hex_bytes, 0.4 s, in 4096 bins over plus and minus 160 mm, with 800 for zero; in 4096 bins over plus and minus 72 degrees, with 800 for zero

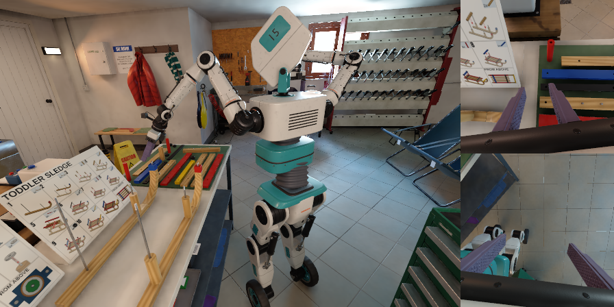R 392 236 1364, 0 100 0, 89 0 46, 128. L -450 425 976, -52 85 0, 0 0 100, 48. Base. Camera 602, -2 40 92, 100 4 0

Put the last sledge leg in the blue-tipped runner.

800800800800800800000871DA88F468884CA46A0D800800800
